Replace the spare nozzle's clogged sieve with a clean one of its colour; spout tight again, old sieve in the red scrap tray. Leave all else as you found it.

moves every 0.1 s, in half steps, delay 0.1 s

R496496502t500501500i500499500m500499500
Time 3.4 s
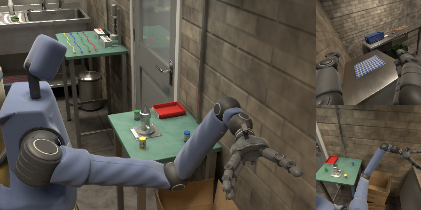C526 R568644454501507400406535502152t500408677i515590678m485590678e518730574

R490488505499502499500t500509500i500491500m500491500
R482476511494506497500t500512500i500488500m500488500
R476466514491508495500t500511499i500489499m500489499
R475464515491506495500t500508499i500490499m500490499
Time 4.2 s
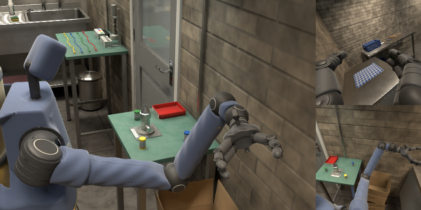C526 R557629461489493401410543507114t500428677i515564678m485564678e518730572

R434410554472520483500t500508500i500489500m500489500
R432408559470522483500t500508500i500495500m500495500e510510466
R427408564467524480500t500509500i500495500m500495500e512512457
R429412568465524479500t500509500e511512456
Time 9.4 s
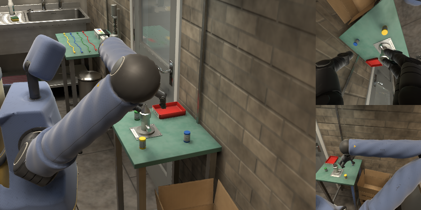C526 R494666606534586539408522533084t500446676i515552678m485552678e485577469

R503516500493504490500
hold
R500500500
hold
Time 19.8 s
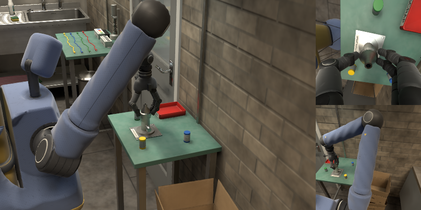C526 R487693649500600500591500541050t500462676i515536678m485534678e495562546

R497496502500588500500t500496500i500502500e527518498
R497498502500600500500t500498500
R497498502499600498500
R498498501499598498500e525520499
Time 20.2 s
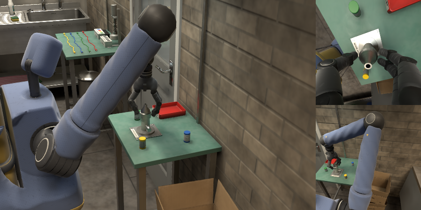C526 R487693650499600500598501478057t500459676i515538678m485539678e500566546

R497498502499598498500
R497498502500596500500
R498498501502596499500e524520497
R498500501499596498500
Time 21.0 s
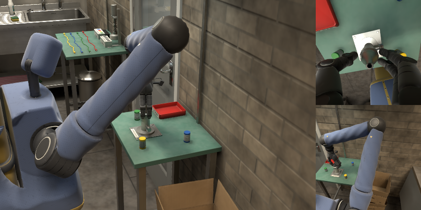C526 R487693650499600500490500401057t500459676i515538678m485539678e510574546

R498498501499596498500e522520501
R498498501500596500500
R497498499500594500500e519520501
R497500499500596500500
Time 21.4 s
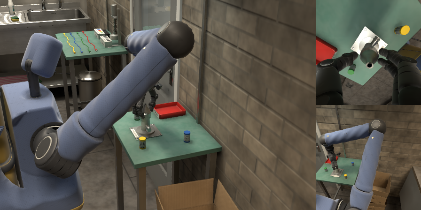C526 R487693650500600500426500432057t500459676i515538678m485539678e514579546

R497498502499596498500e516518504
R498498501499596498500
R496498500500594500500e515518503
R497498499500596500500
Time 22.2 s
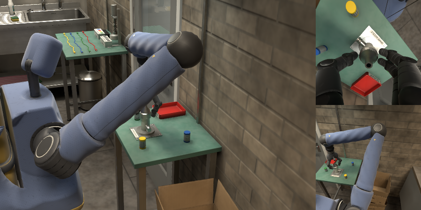C526 R487693649500600501417500556057t500459676i515538678m485539678e520585547

R496498500500596500500
R497498499500596500500e515520503
R497498499500596500500
R496498500500596500500e514518504
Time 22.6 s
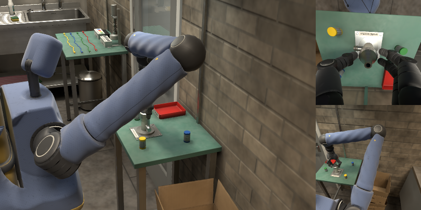C526 R487693649500600500484500599057t500459676i515538678m485539678e524590548

R497500502500592500500e502502499
R497498502500580500500e474466492
R496498500500560500500e462452487
R496496500500532500500
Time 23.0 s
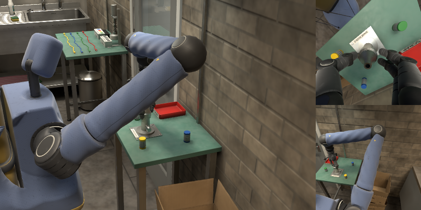C526 R487693649500600500546500589057t500459676i515538678m485539678e519584547

hold
hold
hold
hold
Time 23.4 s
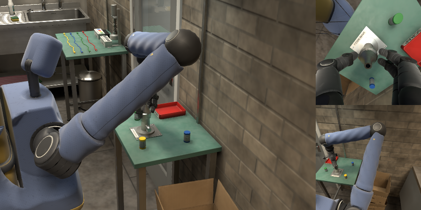C526 R487693649500600500553500585057t500459676i515538678m485539678e519584547

Rt500502500i500498500m500498500
R497498499499498498500t500510500i500495500m500496500
R498498501
R497498502500496500500t500504500i500495500m500496500
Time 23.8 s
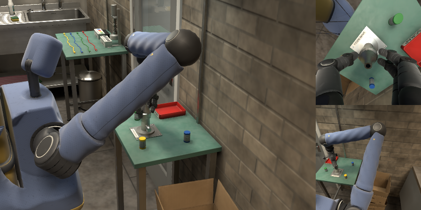C526 R487693649500600500552500585050t500464676i515536678m485536678e519583547

R497498502500492500500t500498500i500495500m500496500
R499498503500484500500m500496500
R498498501500454500500i500501500m500496500e492492495
R496498500500422500500t500516496i500490498m500491498
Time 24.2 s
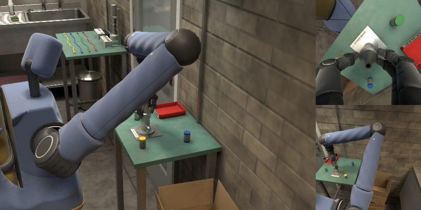C526 R487693649500600500543500590047t500462676i515532678m485532678e518583547

R496498500500408500500t500532490i500478493m500480494e487484494
R497498502500406500500t500542482i500468488m500470489
R497498502500406500500m500470489e485482495
R497498502500404500500i500469489m500469489
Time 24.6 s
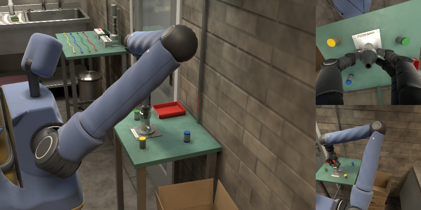C526 R487693649500600500477500597041t500466676i515530677m485530677e514579546

R497498502500404500500t500537485i500471490m500471490e484482496
R497498502500402500500t500536485i500472490m500472490
R497498502500400500500t500535486i500473491m500473491e482482497
R497498502500400500500
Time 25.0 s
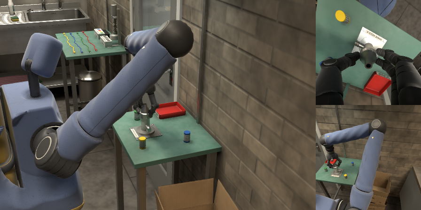C526 R487693649500600500418500557041t500466676i515530677m485530677e510575545

R497498502500400500500t500534486i500474491m500474491e480482498
R498498501500400500500
R497498502500400500500e478482499
R498498501500400500500
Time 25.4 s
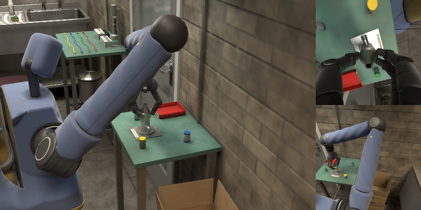C526 R487693649500600500401500487041t500467676i515530677m485530677e506570545

R497498502500400500500
R498498501500400500500e478480499
R498498501500400500500
R497498499500400500500e476480498
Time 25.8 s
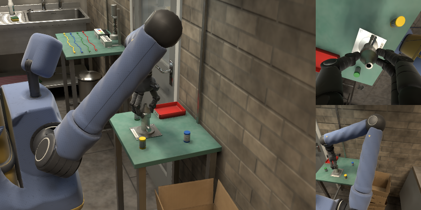C526 R487692649500600500437500423041t500467676i515530677m485530677e500566546

R497498499500402500500
R497498499500402500500e476482498
R497498499500400500500
R497498499500400500500e475482501
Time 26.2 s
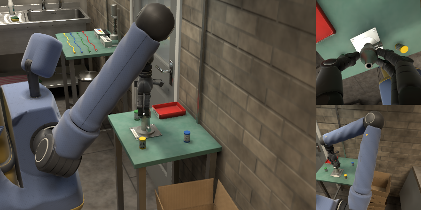C526 R487692649500600500506500400041t500467676i515530677m485530677e494562546

R498498501500400500500
R500498500500400500500e473482502
R500498500501400502500
R500498500500402500500e471482506
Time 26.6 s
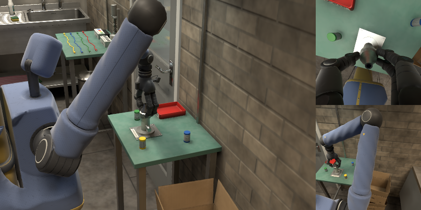C526 R487692649500600500572500431041t500467676i515530677m485530677e488558546

R500498500500400500500
R500498500500400500500e467482508
R500498500498400501500
R500498500500406500500e484492505
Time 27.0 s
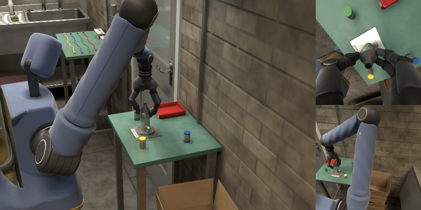C526 R487692649500600500600500498041t500466676i515530677m485530677e481553548

R500498500500420500500e512508497
R500498500500444500500
R500498500498472501500
hold
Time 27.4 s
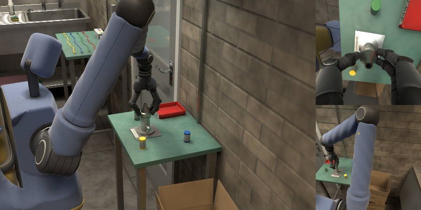C526 R487692649500600500588500548041t500466676i515530677m485530677e481554547

R498500501500500500500
hold
hold
R498498501500500500500
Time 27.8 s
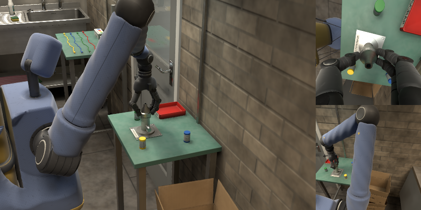C526 R487692649500600500587500549041t500467676i515530677m485530677e481554547

hold
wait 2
Rt500525492i500481495m500481494
R499498503498504501500t500507499i500494499m500494499
Rt500499500i500501500m500501500
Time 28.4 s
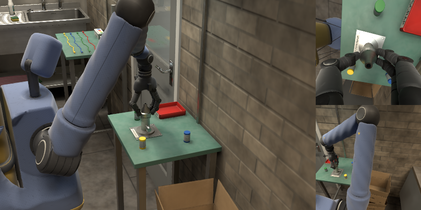C526 R487692649500600501587500550041t500466676i515530677m485530677e482554547

R498500501497508499500t500498500i500502500m500502500
R498500501499520498500t500498499i500504500m500504500
R497500502500536500500t500497500i500505500m500505500
R497498499500562500500t500496500i500507500m500506500
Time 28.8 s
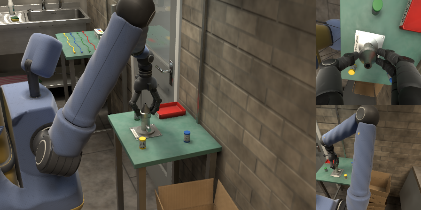C526 R487692649500600500592500540048t500462676i515533678m485533678e483555547

R497498499500586500500i500505500e527516495
R497498502499598498500t500499500m500503500
R495496503499600498500
R497496502499600498500e535520496
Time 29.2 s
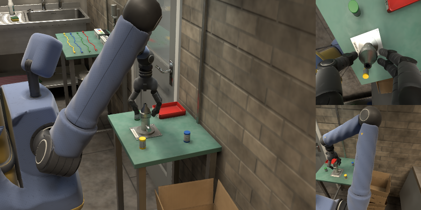C526 R487692649500600499597500478056t500459676i515538678m485538678e489559546

R498498501502600499500
R498498501502598499500e530520496
R498498501500600500500
R497498502499598498500
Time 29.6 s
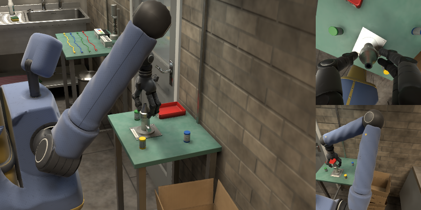C526 R487692649500600500556501417056t500459676i515538678m485539678e496563545

R497500502499598498500e526522501
R497498502500600500500
R498496501500600500500e527520498
R498498501500600500500
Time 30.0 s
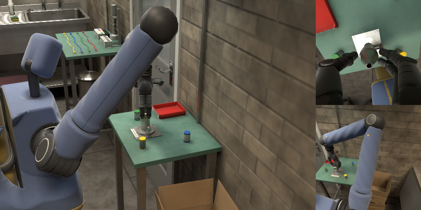C526 R487692650500600500485500401056t500459676i515539678m485539678e502567545

R498500501499600498500e525520504
R498498501499598498500
R496498500500598500500e523522500
R496498500500600500500
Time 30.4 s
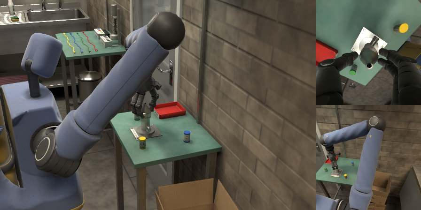C526 R487692650500600500422500437056t500459676i515539678m485539678e507571545

R497498499500600500500e524522502
R498498501500600500500
R498498501499600498500e520520502
R497500499499598498500
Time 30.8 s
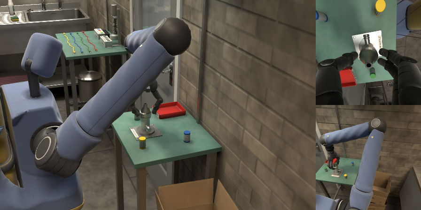C526 R487692649500600501400500507056t500459676i515539678m485539678e512576545

R496498500500594500500e518518503
R496498500500596500500
R497498502500596500500e518520503
R498498501500594500500
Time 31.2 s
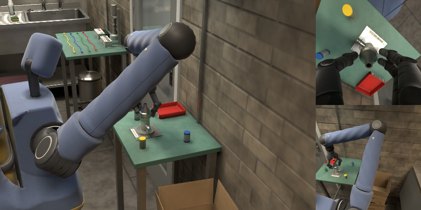C526 R487692649500600500430500571056t500459676i515539678m485539678e515580546

R496498500500594500500e517520502
R496498500500594500500
R496498500500596500500e516518504
R497498502500594500500
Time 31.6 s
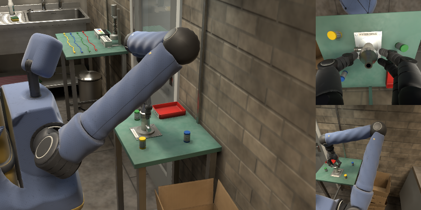C526 R487692649500600500493500600056t500459676i515539678m485539678e519583546

R497498502499582498500
R498498501499566498500e498500501
R497498499500540500500e491490496
hold
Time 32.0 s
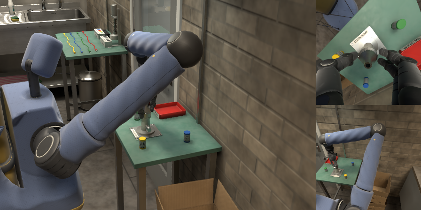C526 R487692649500600500547500588056t500459676i515539678m485539678e519584547

hold
hold
hold
R497498502
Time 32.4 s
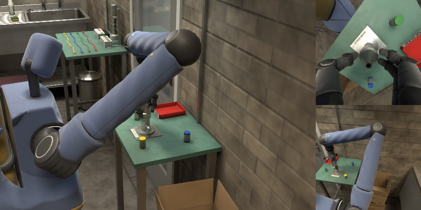C526 R487692649500600500549500587056t500459676i515539678m485539678e519584547

Rt500508500i500496500m500495500
Rt500510500
R498498501500498500500t500504500i500496500
Rt500498500i500496500m500496500
R497498502500496500500i500496500m500496500
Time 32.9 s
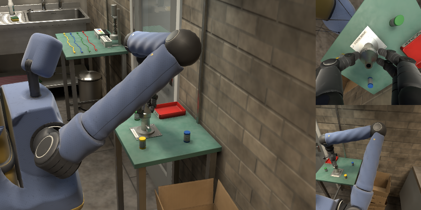C526 R487692649500600500549500587047t500464677i515535678m485534678e519584547

R497498502500492500500i500496500m500496500
R497498499500468500500t500508498i500496499m500495499
R497498499500434500500t500524493i500485496m500484495e489488497
R497498499500410500500t500538485i500473491m500472490
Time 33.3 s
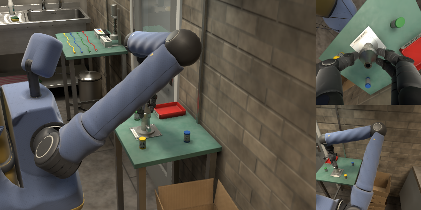C526 R487692649500600500532500595045t500464676i515532678m485532678e518582546

R497496502500402500500t500540483i500470489m500469489e484482496
R498496501500400500500t500540483i500469489m500467488
R498496501500400500500e483482498
R498496501500400500500t500539483m500468488
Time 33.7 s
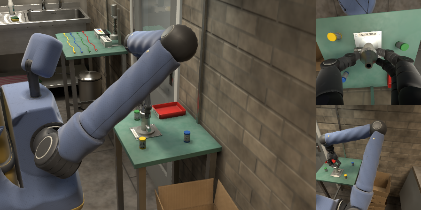C526 R487692649500600500461500592041t500466676i515530677m485531677e514578545

R497496502499402498500i500470489e481482499
R497496502500402500500t500538484m500469489
R497496502500402500500e480480498
R498496501500400500500
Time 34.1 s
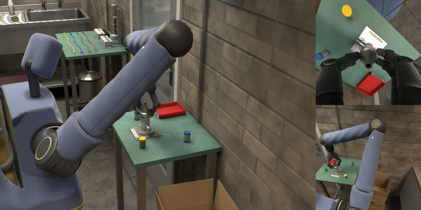C526 R487692649499600500409499542041t500466676i515530677m485531677e510574545

R497496502500400500500t500537484i500471489e479480501
R497496502500402500500
R497496502500402500500e478482499
R497496502500400500500
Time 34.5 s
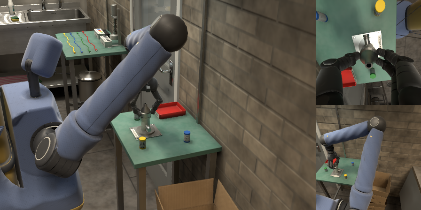C526 R487692649500600500405500470041t500466676i515530677m485531677e505570545

R497496502500402500500e478482499
R498498501500402500500
R497498502500400500500e476480498
R498496501500400500500
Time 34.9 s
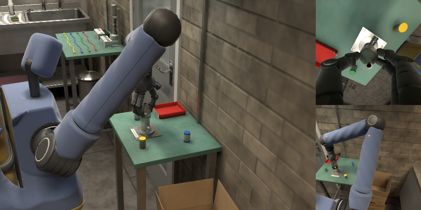C526 R487692649500600500450500413041t500467675i515530677m485531677e500566545

R498496501500402500500e476482498
R498498501501402502500
R497498499500400500500e475480501
R497496499500400500500
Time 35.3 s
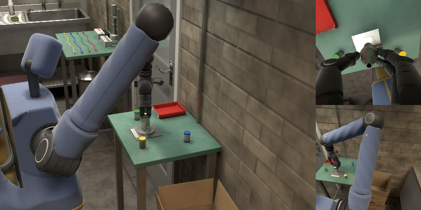C526 R487692649499600500521500402041t500467675i515530677m485531677e494562546

R497498502500400500500e470480504
R498498501500402500500
R497496499500402500500e472482503
R497498499500402500500
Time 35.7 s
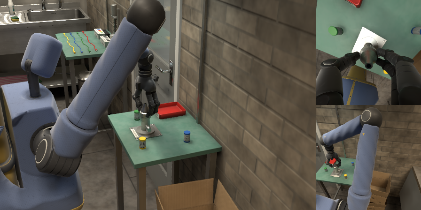C526 R487692649500600500582500442041t500467675i515530677m485531677e487557547

R498498501500400500500e470482504
R500498500500400500500
R498498501500404500500
R498498501498418501500e506504499
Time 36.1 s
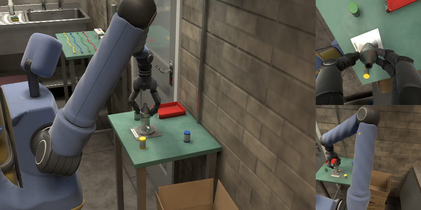C526 R487692649500600500599500513041t500466676i515530677m485531677e481554547

R500498500498438501500
R500498500500464500500
hold
hold
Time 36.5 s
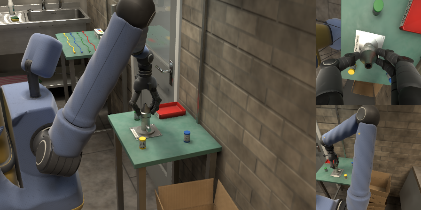C526 R487692649500600500587500549041t500466676i515530677m485531677e481554547

Rt500536485i500472490m500471489
Rt500518495i500486496m500486496
R498498501500504500500t500499500i500500501m500500501
Rt500499500i500502500m500502500
R497498499498506501500t500498500i500503500m500503500
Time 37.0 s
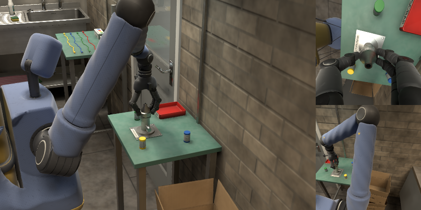C526 R487692649500600500588500548045t500464676i515531678m485532678e482554547

R496498500498518501500t500498500i500504500m500504500
R497498502500536500500t500496500i500506500m500506500
R498498501502562499500
R498498501499586498500t500498500
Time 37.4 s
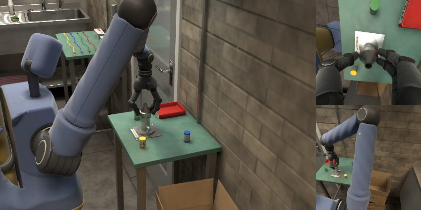C526 R487692649500600500595500530053t500461676i515536678m485537678e485556546

R497498502499596498500e532518500
R495500503500598500500i500501500
R497498502500598500500t500500501e533518497
R498498501500600500500
